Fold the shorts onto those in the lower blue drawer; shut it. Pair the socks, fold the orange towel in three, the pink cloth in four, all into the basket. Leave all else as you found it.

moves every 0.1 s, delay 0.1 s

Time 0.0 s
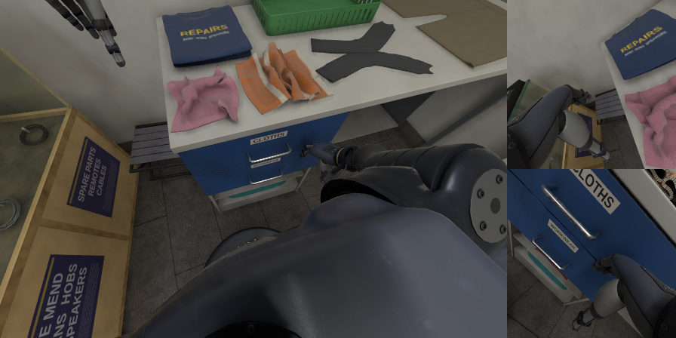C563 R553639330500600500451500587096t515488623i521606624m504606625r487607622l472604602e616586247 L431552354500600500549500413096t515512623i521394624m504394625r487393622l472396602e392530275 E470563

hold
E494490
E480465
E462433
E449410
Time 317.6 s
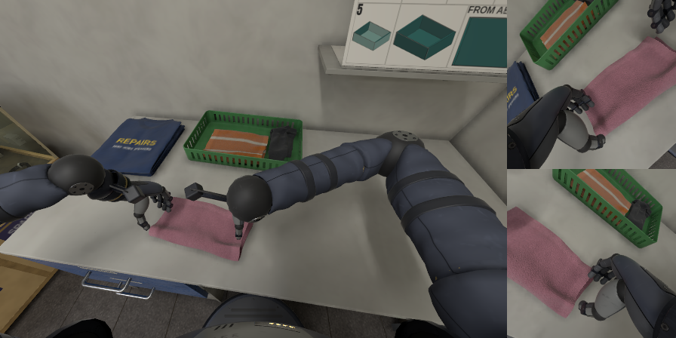C549 R496613309488596476514526596048t515515624i521578625m504578625r488579622l472580609e576560321 L435614316495596472458472413057t515489624i521418626m504417625r487417622l472415609e364553259 E500549

R530492509506497499500 L504495505505515498500
R530494509505497498500 L505496505505515498500
R531494509505498498500 L505497504505515498500
R531493510505498499500 L504497503505515498500
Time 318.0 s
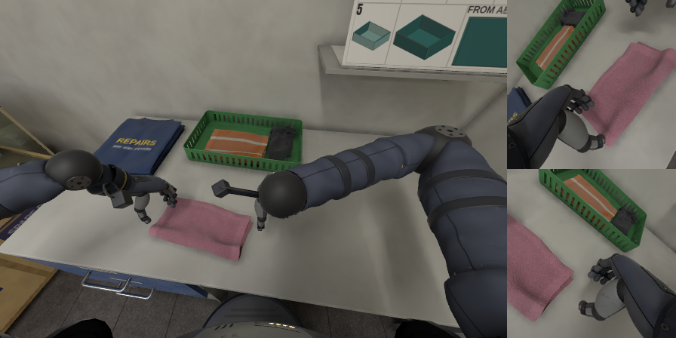C549 R512609314491598485510516598048t515515624i521578625m504578625r488579622l472580609e590556316 L437612318492598482436481425057t515489624i521418626m504417625r487417622l472415609e363553259 E500549

R530493511505498499500e535490483 L504497503504515497500
R530492512505497499500e535489480 L505497503504515497500
R530492512505497499500e536492477 L504497503504515498500
R530493513505498499500 L504497503503515497500
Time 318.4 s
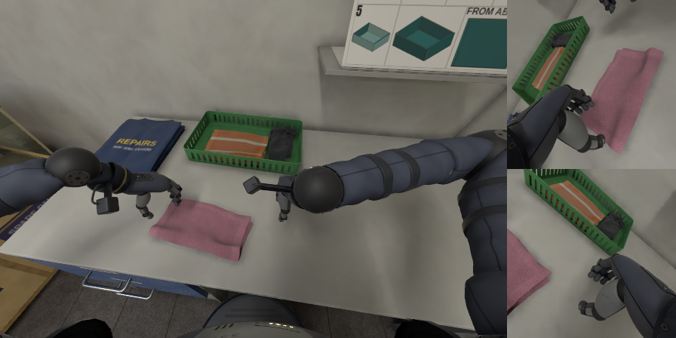C549 R524607319492599491506509599048t515515624i521578625m504578625r488579622l472580609e606553307 L439612320492599489422487439057t515489624i521418626m504417625r487417622l472415609e363553259 E500549

R530494513504498499500e532499473 L505497503503515497500
R530494512504498499500e532503470 L504498502503515497500
R529493512504498499500e531499469 L504497501503515497500
R529494512504498500500 L504497502503515497500
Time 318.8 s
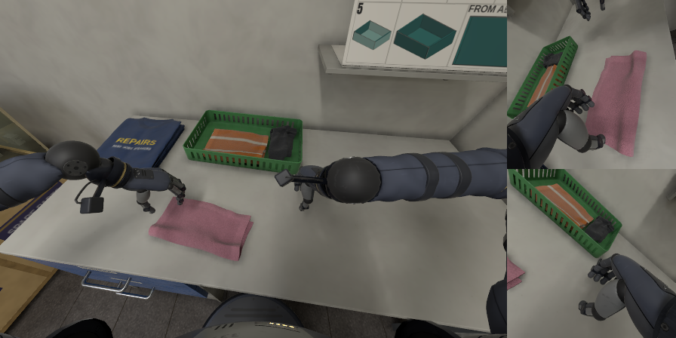C549 R537604324494600497503503600048t515515624i521578625m504578625r488579622l472580609e620553294 L441610321495600495409494458057t515489624i521418626m504417625r487417622l472415609e364554260 E500549

R528496512504498500500 L504499501503514497500
R525496511504499500500 L504499501503512497500
R520496509503499499500 L503500500502510497500
R514497506 L502500500501508498500
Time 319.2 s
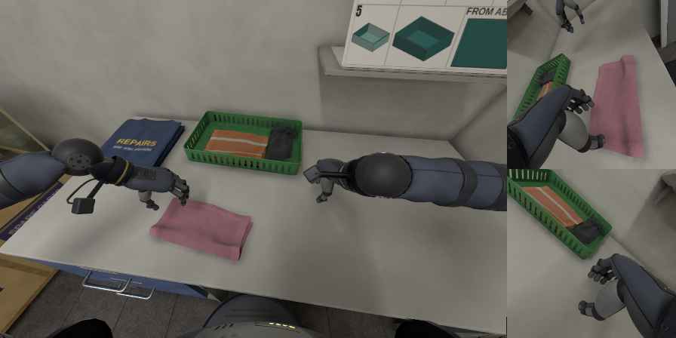C549 R548602329494600503501498600048t515515624i521578625m504578625r488579622l472580609e629552281 L442610322499600500403499476057t515489624i521418626m504417625r487417622l472415609e364554262 E500549

R507499504501500500500
hold
R500500500
hold
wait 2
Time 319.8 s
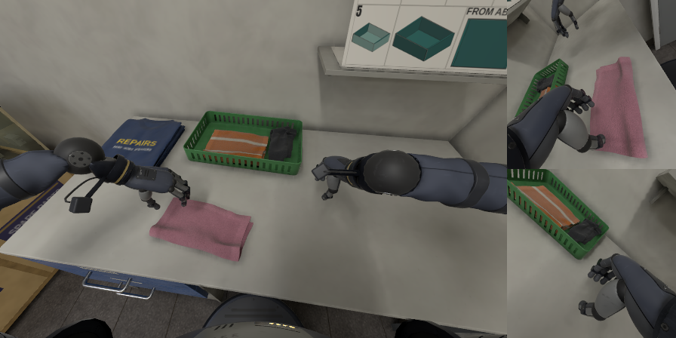C549 R550602330495600503501497600048t515515624i521578625m504578625r488579622l472580609e630552279 L443610322500600500402500480057t515489624i521418626m504417625r487417622l472415609e364555263 E500549

L504500497500503500500t500508500i500491500m500492500r500491500l501495500
L508501495500505500500t500517500i500483500m500484500r500483500l500488497
L512502493500508499500t500519500i500482500m500481500r500484500l500486495
L514502491500510499500r500489499
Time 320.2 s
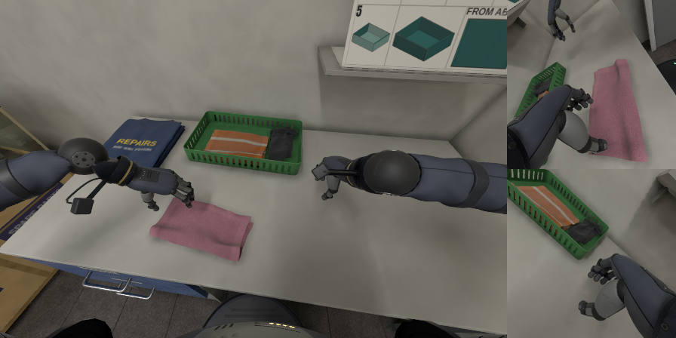C549 R550602330495600503501497600048t515515624i521578625m504578625r488579622l472580609e630552279 L446610320501600500401501487089t515505625i521401626m504402626r487402622l473404607e365555265 E500549

L516504489500511499500t500505499i500495499r500494500l499493496
L517506488500511499500r500497500
L516508488500511500500
L514510488500511500500
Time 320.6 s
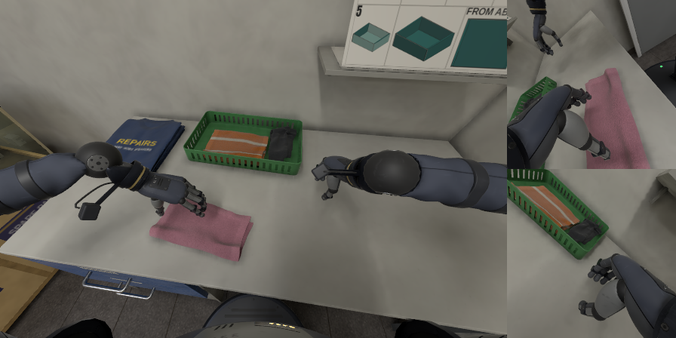C549 R550602330495600503501497600048t515515624i521578625m504578625r488579622l472580609e630552279 L453613315501600500400501504096t515510624i521396625m504396625r487396622l472400605e367557270 E500549

L514512487499511499500
L512513488500510500500
L510515489500508500500
L508517491500507500500
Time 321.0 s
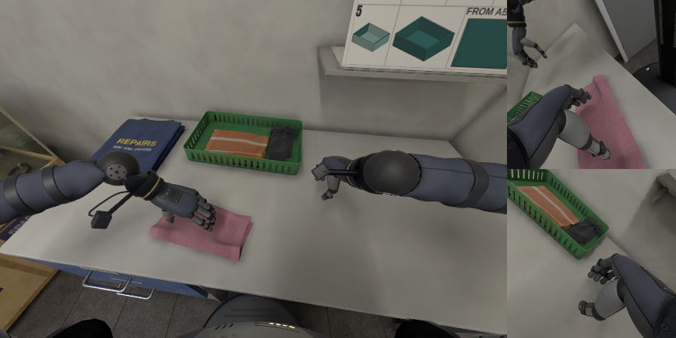C549 R550602330495600503501497600048t515515624i521578625m504578625r488579622l472580609e630552279 L458619309502600500402502519096t515510624i521396625m504396625r487396622l473400605e369561275 E500549

L505518492500505500500e503505506
L503517493500503500500e502503504
L502512494
L501508495
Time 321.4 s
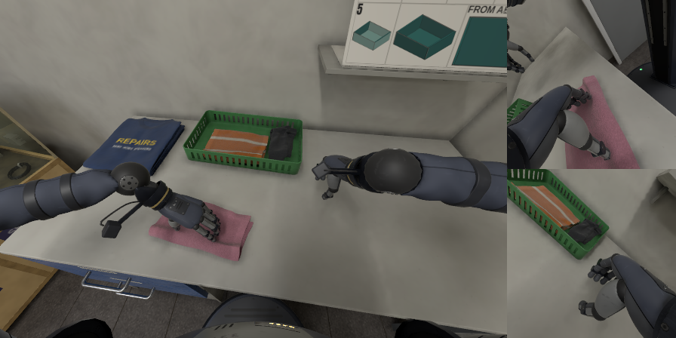C549 R550601330494600503501497600048t515515624i521578625m504578625r488579622l472580609e630552279 L460625306501600499403502525096t515510624i521396625m504396625r487396622l473400605e370562277 E500549

L500505497
hold
hold
hold
L500499499
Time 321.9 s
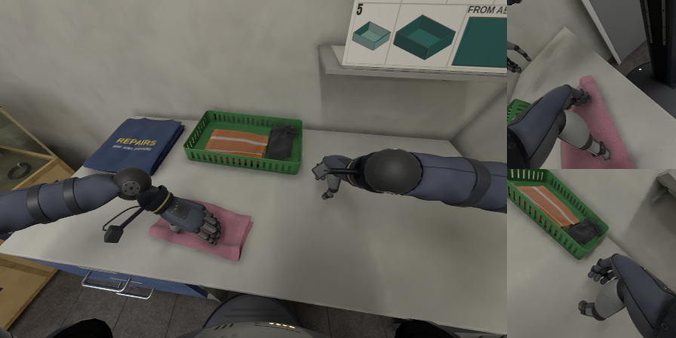C549 R550601330494600503501497600048t515515624i521578625m504578625r488579622l472580609e630552279 L460626305501600499403502525096t515510624i521396625m504396625r487396622l473400605e370562276 E500549

L499499497
L499500495
L499500494
L498500494
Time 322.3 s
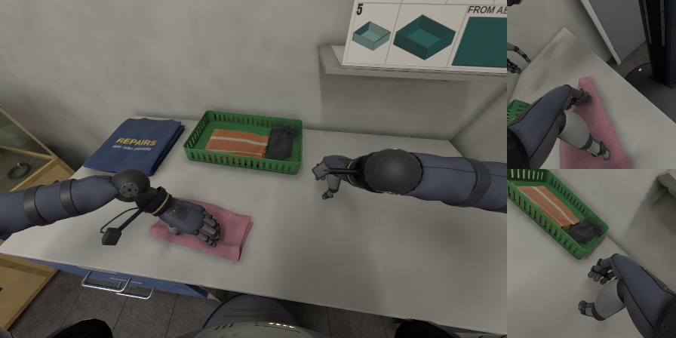C549 R550601330495600503501497600048t515515624i521578625m504578625r488579622l472580609e630552279 L460626304502600499403502525096t515510624i521396625m504396625r487396622l473400605e369562275 E500549

L498500493
L498500493
L499500494
L499500495
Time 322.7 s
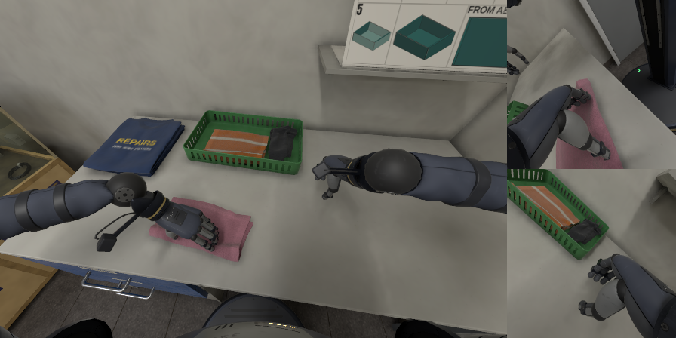C549 R550601330495600503501497600048t515515624i521578625m504578625r488579622l472580609e630552279 L459626301501600499403502525096t515510624i521396625m504396625r487396622l473400605e368562273 E500549

L499500497
L499500498
L500500499
hold
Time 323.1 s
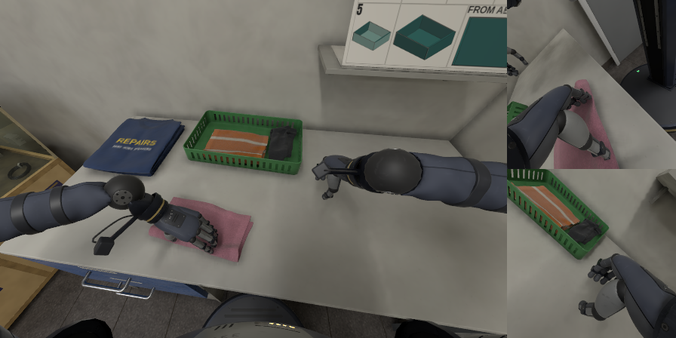C549 R550601330495600503501497600048t515515624i521578625m504578625r488579622l472580609e630552279 L459626300501600499403502525096t515510624i521396625m504396625r487396622l473400605e368561272 E500549

hold
L500496500t500494501i500506501m500504500r500504500l500505502
L500492500t500486501i500514501m500512500r500512500l500512504
L500488502501500499500i500513500r500512500l500512503
L501485504t500490500i500510500m500512500r500511500l499505501
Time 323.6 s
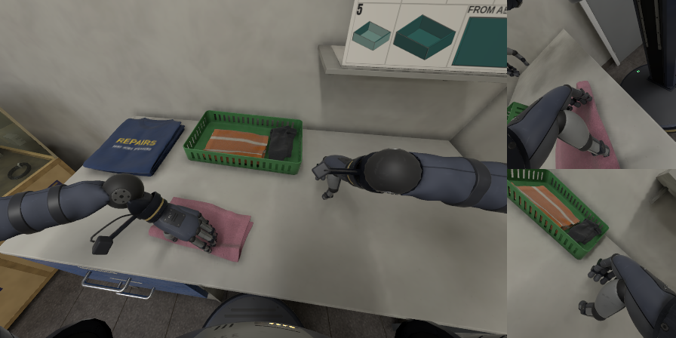C549 R550601330495600503501497600048t515515624i521578625m504578625r488579622l472580609e630552279 L459624300502600499403502525079t515500625i521407626m504405626r487404622l473412609e368560271 E500549

L503487509499501500500t500491500i500503500m500511500r500510500l499500499
L505491515498502500500t500492500i500504500m500503500r500506500l499496498
L506495518497502500500t500500499i500502500m500502500r500502500
L506498518497501500500t500499500i500504500m500502500r500502500l499497498
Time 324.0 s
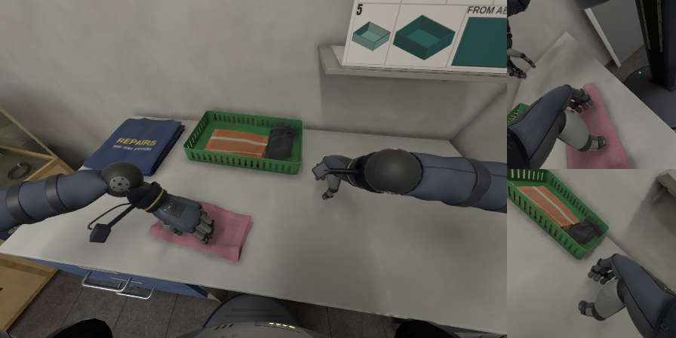C549 R550601330495600503501497600048t515515624i521578625m504578625r488579622l472580609e630552279 L460619305502600498404503526060t515489625i521414626m504414626r487415622l473417611e370561277 E500549

L506503518498500500500t501489499i500506500m500505499l499498498
L505508516499500501500t500498500i500502500m500502500l499496498
L504512510t500502500l500498499e506502511
L502514505500500500500
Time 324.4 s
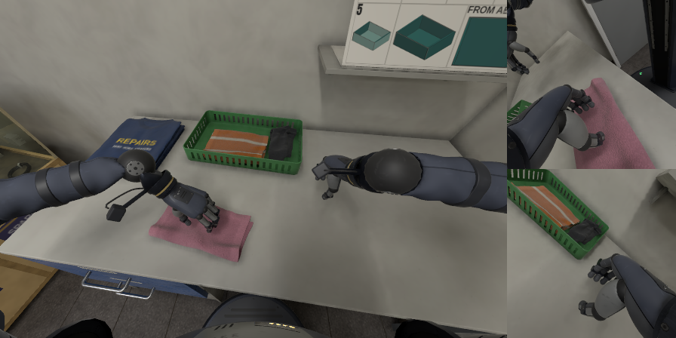C549 R550601330495600503501497600048t515515624i521578625m504578625r488579622l472580609e630552279 L463621312501600495404503527053t515486624i521418626m504417625r487417622l473414609e374562283 E500549

L500512502l500501500
L500510500
L500505500
hold
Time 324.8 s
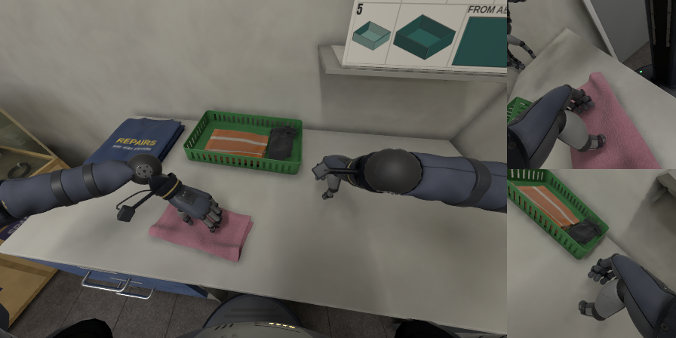C549 R550601330495600503501497600048t515515624i521578625m504578625r488579622l472580609e630552279 L463626313502600495404503527057t515489625i521417626m504417626r487417622l473415609e374564284 E500549

hold
L500501499
L500502499
L500503500
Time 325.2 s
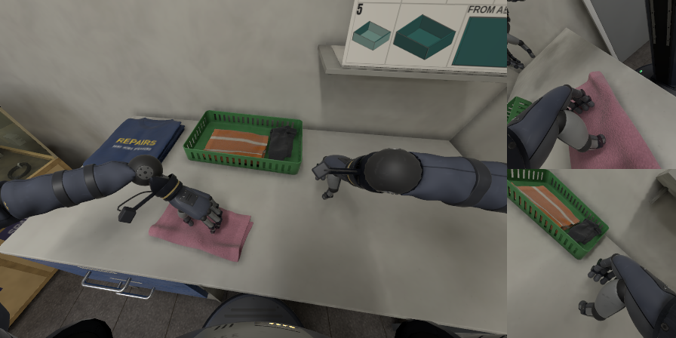C549 R550601330495600503501497600048t515515624i521578625m504578625r488579622l472580609e630552279 L463627313502600495404503527057t515489625i521417626m504417626r487417622l473415609e374564284 E500549

L500504500
L500504500
L500504500
L500504500
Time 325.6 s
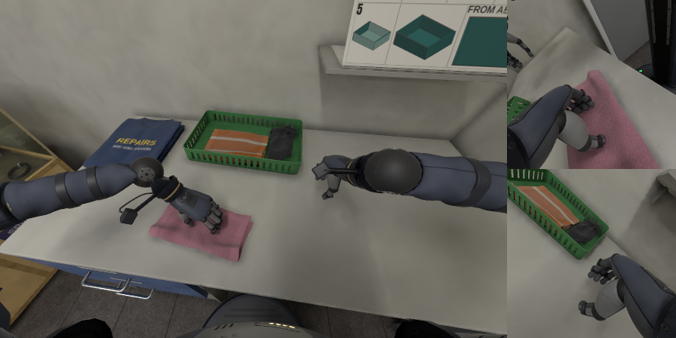C549 R550601330494600503501497600048t515515624i521578625m504578625r488579622l472580609e630552279 L463628313502600495404503527057t515489625i521417626m504417625r487417622l473415609e374565284 E500549

L500504500
L500504500
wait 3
L500502500
hold
hold
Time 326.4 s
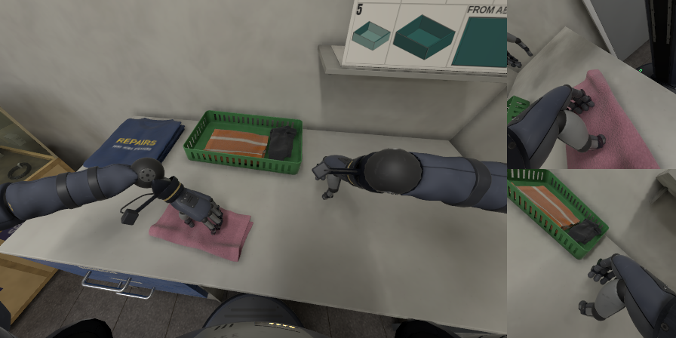C549 R550601330494600503501497600048t515515624i521578625m504578625r488579622l472580609e630552279 L463628313502600495404503527057t515489624i521417625m504417625r487417622l473415609e375565284 E500549

Li501499500
Li501499499m499499500
Lt499500500
hold
Lt500495500i500505500m500505500r500505500l500505500
L499503500
Li500505501m500505500r500505500l500504500
Lt500495500i500504501m500505500r500505500l500504500
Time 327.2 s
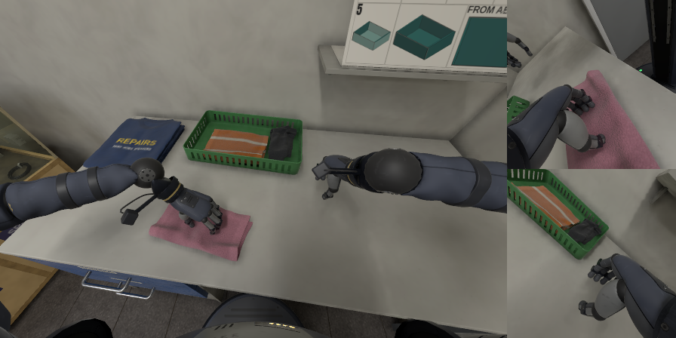C549 R550601330494600503501497600048t515515624i521578625m504578625r488579622l472580609e630552279 L463629313501600495404503527052t515488624i521422625m504421625r487422622l473420609e374565284 E500549

Li500505500m500505500r500505500l500504500
Lt500495500i500506500m500505500r500506500l500504500
Lt500495500i500506500m500505500r500506500l500504500
Lt500495500i500505500m500505500r500506500l500505500
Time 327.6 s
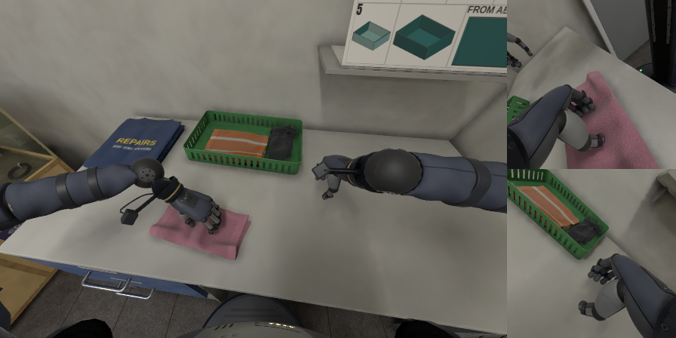C549 R550601330494600503501497600048t515515624i521578625m504578625r488579622l472580609e630552279 L463629313502600495404503527044t515486625i521428626m504427625r487429622l472426609e374565284 E500549

Lt500494500i500506500m500505500r500506500l500504500
Lt500494500i500506500m500505500r500506500l500505500
Lt500494500i500506500m500505500r500506500l500505500
Lt500493500i500507500m500504501r500506500l500505500
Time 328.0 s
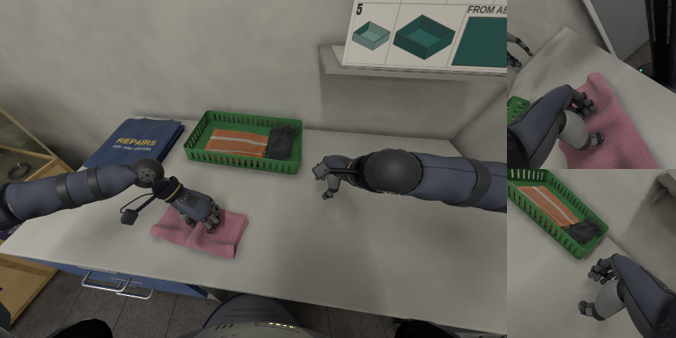C548 R550601330494600503501497600048t515515624i521578625m504578625r488579622l472580609e630552279 L463629313502600495404503527036t515484625i521433626m504433625r487436622l472431609e374565284 E500549

Lt500493499i500507499m500504500r500506500l500505500
Lt500492499i500507499m500505500r500506499l500506500
Lt500493500i500506500m500505500r500506499l500506500
Lt500494500i500505500m500505500r500506500l500506500
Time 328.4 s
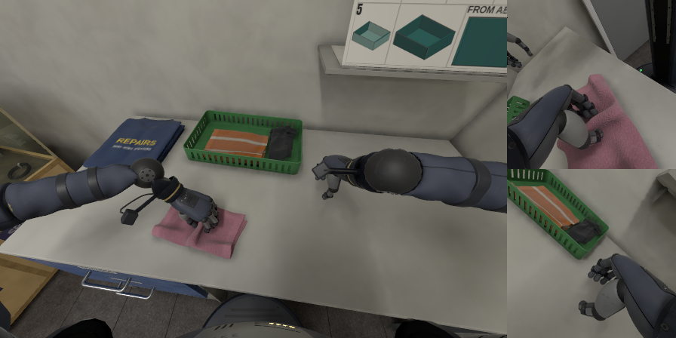C549 R550601330494600503501497600048t515515624i521578625m504578625r488579622l472580609e630552279 L463629313502600495404503527024t515478624i521441626m504438625r487443621l472439609e374565284 E500549

Lt500494500i500506500m500505500r500505500l500506500
Lt500492500i500507500m500505500r500505500l500506500
Lt500492500i499507500m500505500r500506500l500506500
Lt500496499i499509498m500505500l501506500
